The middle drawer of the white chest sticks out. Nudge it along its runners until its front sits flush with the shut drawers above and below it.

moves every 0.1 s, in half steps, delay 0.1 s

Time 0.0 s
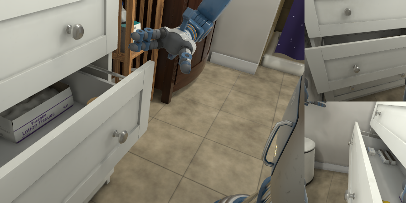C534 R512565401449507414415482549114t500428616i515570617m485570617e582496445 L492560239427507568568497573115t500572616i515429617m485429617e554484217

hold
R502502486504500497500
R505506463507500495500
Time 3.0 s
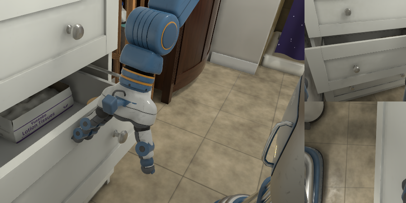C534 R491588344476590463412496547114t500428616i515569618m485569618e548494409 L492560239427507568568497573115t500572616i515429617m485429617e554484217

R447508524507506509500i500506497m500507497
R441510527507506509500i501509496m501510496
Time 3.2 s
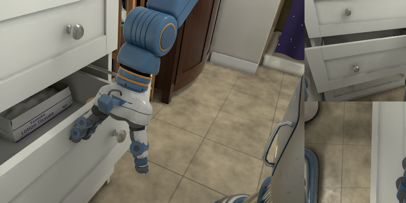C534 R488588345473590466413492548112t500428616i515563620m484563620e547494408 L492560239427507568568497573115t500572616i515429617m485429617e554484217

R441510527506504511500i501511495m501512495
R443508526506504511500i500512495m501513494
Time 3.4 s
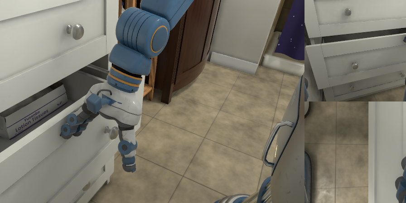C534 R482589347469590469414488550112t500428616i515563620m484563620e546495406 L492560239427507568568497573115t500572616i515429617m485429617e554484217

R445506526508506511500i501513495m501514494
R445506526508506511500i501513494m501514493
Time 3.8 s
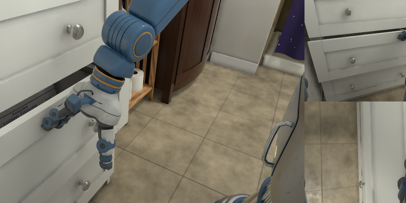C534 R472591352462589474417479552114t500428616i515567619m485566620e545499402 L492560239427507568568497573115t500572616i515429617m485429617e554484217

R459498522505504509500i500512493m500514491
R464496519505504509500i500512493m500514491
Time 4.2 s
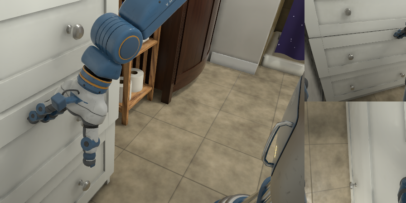C534 R465592355457587478420474554114t500428616i515571617m485569619e544502399 L492560239427507568568497573115t500572616i515429617m485429617e554484217

Ri500507496m500510492
R487498510i500506496m500509492
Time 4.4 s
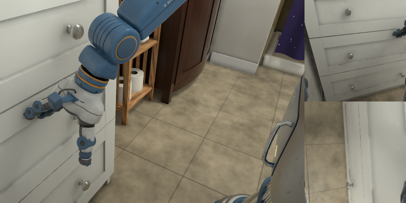C534 R464593355455587479421472554114t500428616i515574616m485572617e544503398 L492560239427507568568497573115t500572616i515429617m485429617e554484217

Ri500506497
Rm500509491
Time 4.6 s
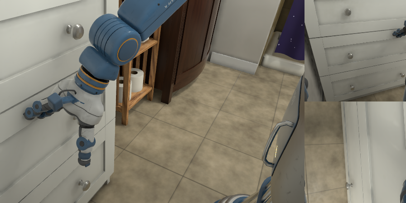C534 R463593355454587480421471554114t500428616i515573616m485572617e544502398 L492560239427507568568497573115t500572616i515429617m485429617e554484217

R495500507
R516498496497498494500
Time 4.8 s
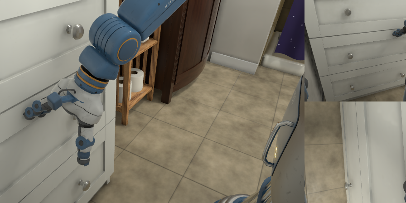C534 R463592356454586480421471554114t500428616i515570618m484572615e544502398 L492560239427507568568497573115t500572616i515429617m485429617e554484217

R542494482495496491500m500506497
R571486463492492487500i500503498m500500502
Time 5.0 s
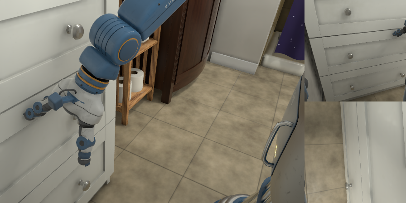C534 R464592355455587479421472554114t500428616i515574616m485576612e544501398 L492561239427507568568497573115t500572616i515429617m485429617e554484217

R588476455490492485500i500496502m500494506
R592466454490492485500i500493503m500492507
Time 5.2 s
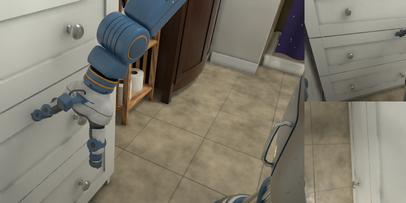C534 R471591352459588476418477553114t500428616i515578614m485579610e545498401 L492560239427507568568497573115t500572616i515429617m485429617e554484217

R587458457492492485500i500494503
R571456463492492487500
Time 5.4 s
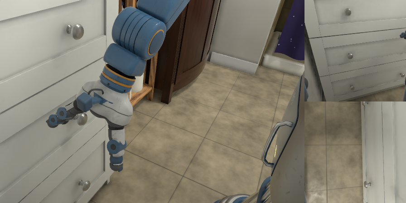C534 R481587347464589471416483551114t500428616i515574616m485576614e545492404 L492560239427507568568497573115t500572616i515429617m485429617e554484217

R554462472495494491500
R530478485497498494500m500498501
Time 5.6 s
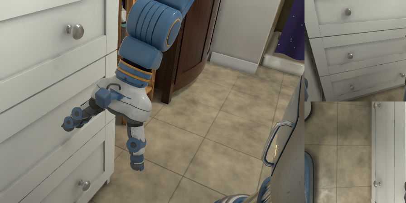C534 R489583343469590468414488549114t500428616i515571617m485572616e546487406 L492560239427507568568497573115t500572616i515429617m485429617e554484217

R511492492
hold
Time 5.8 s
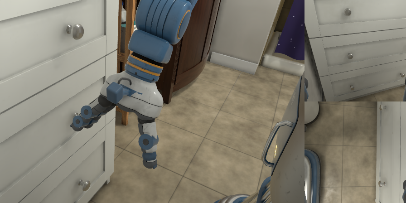C534 R493580341471590467413490549114t500428616i515571617m485571617e547484407 L492560239427507568568497573115t500572616i515429617m485429617e554484217

hold
hold
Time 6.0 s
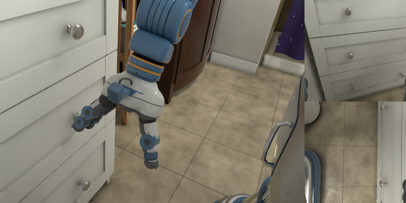C534 R493580341472590467413491549114t500428616i515571617m485571617e547484407 L492560239427507568568497573115t500572616i515429617m485429617e554484217

hold
hold
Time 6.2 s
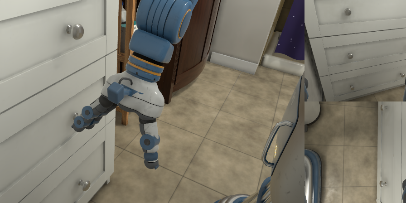C534 R493580341472590467413491549114t500428616i515571617m485571617e547484407 L492560239427507568568497573115t500572616i515429617m485429617e554484217

hold
hold
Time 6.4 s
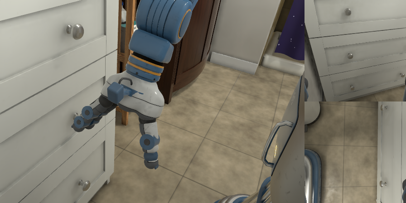C534 R493580341472590467413491549114t500428616i515571617m485571617e547484407 L492560239427507568568497573115t500572616i515429617m485429617e554484217

hold
hold
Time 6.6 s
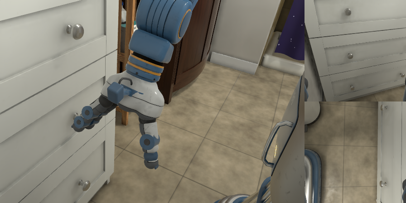C534 R493580341472590466413491549114t500428616i515571617m485571617e547484407 L492560239427507568568497573115t500572616i515429617m485429617e554484217

hold
hold
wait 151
done
